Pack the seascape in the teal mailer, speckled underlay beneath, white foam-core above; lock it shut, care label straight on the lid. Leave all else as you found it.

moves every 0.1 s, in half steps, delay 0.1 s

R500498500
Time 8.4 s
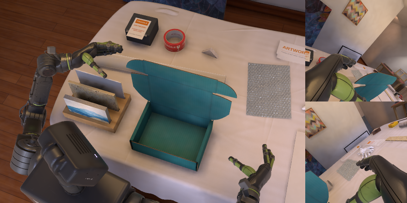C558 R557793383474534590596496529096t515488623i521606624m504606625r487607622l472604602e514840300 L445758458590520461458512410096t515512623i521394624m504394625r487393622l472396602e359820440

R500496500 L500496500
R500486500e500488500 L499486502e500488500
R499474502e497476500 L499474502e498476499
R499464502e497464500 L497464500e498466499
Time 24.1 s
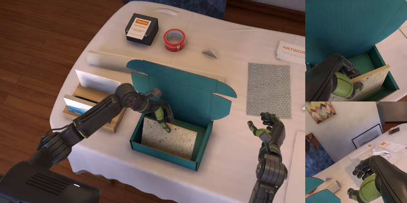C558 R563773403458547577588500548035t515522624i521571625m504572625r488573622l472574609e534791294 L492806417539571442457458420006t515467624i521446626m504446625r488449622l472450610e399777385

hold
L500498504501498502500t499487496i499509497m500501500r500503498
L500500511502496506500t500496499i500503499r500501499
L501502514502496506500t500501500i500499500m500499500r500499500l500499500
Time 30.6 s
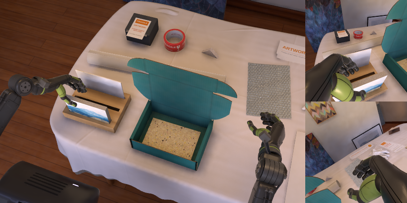C558 R563773404458547577588500548035t515522624i521571625m504572625r488573622l472574609e534791294 L408794445552582476458500409050t515486625i521421625m504420625r487420621l472418609e335771371

hold
hold
L501498497
L503498497
hold
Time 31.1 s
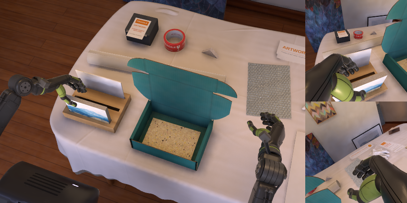C558 R563773403458547577588500548035t515522624i521571625m504572625r488573622l472574609e534791294 L408793445552582476459500409050t515486625i521421625m504420625r487420621l472418609e335771371

hold
hold
L506514498500502500500t500488500i500512500m500512500r500512500l500511500
L510530498
L512538497t500488500i500512500m500513500r500512500l500511500
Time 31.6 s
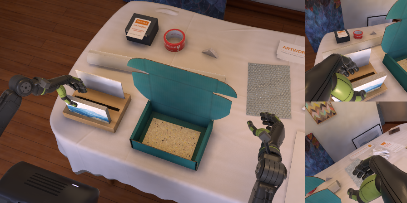C558 R563773403458547577588500548035t515522624i521571625m504572625r488573622l472574609e534791294 L409795445552582476458500409046t515484625i521423626m504423626r487422622l472420610e336771371

L509538496t500489500i500512500m500513500r500512500l500512500
L509536496t500490500i500505500m500506500r500505500l500510500
L507530497t500496500i500506500m500506500r501505500l500506500
L503518497t500498499i500503499m500502499r501507500l500507500
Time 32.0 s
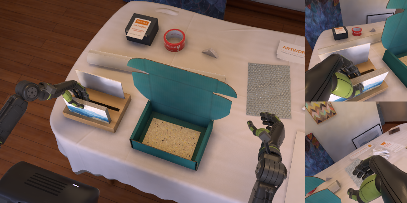C558 R563773403458547577588500548035t515522624i521571625m504572625r488573622l472574609e534791294 L411803445552582475458500409016t515469625i521438626m504439626r487438622l472437610e338775370

Lt501492497i499507498m500504498
Lt501484495i499508497m500504498
Lt501481494i499508497m500504498r500503499
Li500508498r500504498l501502499
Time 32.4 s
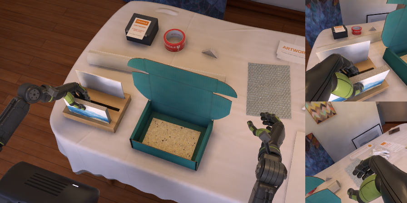C558 R563773403458547577588500548035t515522624i521571625m504572625r488573622l472574609e534791294 L412806445552582476458500409014t515469625i521440625m504440625r488442623l472443610e339776370

hold
Li500509497
Lr500503499l500501500
L499494498
L499476498
L499454498
L499438498502500499500
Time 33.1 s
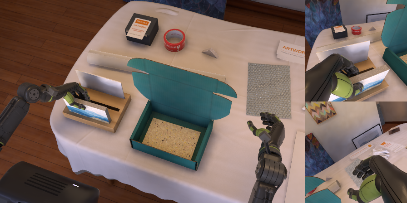C558 R563773403458547577588500548035t515522624i521571625m504572625r488573622l472574609e534791294 L412804445552582475457499409013t515469625i521441625m504441625r487442622l472443610e338775370

L499430498
L501414497
L507402497498500501500
L532410488496500501500
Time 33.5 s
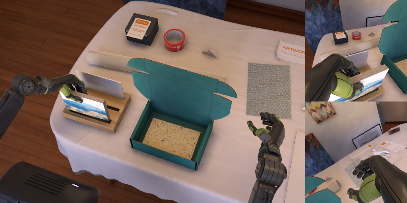C558 R563773403458547577588500548035t515522624i521571625m504572625r488573622l472574609e534791294 L412790445552582476458500409013t515468624i521440625m504441625r487442622l472444609e337770373

L563430475494500502500
L587462464491502504500
L599488461491502504500
L604500459491502504500t500482494m501503499r501504498
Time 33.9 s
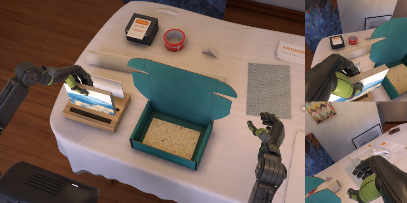C558 R563773403458547577588500548035t515522624i521571625m504572625r488573622l472574609e534791294 L424775440550582472457495410013t516468624i521440625m504441625r487442622l472444609e343767380

L602500458490502502500
L602500458490500502500
L602502460489500504500
L602504460489500504500r500502499
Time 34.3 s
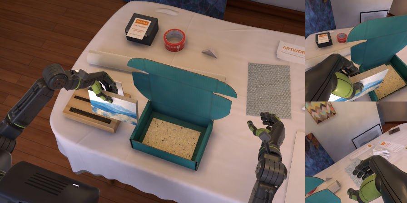C558 R563773403458547577588500548035t515522624i521571625m504572625r488573622l472574609e534791294 L446776432548581465457487411013t516468624i521440625m504440625r488443622l472444609e357769387

L601506461489502504500e580496523
L601510461489502504500
L599514461489500504500
L594518461487500505500
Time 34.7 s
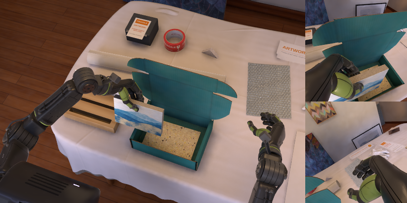C558 R563773403458547577588500548035t515522624i521571625m504572625r488573622l472574609e534791294 L469778423545579458457478413013t515468624i521440625m504440625r487442622l472444609e375769391

L589520465485500506500
L569516473489500504500
L546510480493500503500
L522504489
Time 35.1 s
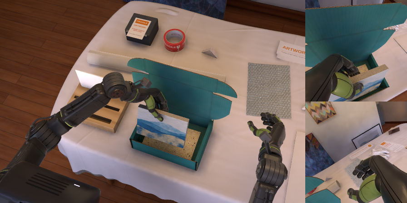C558 R563773403458547577588500548035t515522624i521571625m504572625r488573622l472574609e534791294 L488783416541576450458467415013t515468624i521440625m504440625r487442622l472444609e392769392

hold
hold
hold
hold
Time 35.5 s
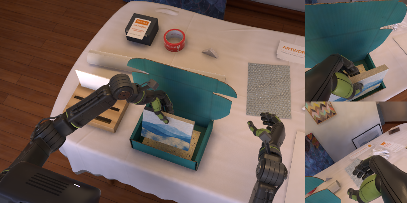C558 R563773403458547577588500548035t515522624i521571625m504572625r488573622l472574609e534791294 L491783414541576449458466416013t515468624i521440625m504440625r487442622l472444609e395769391

Lt499483494r501503499l501501500
hold
L496496500
hold
hold
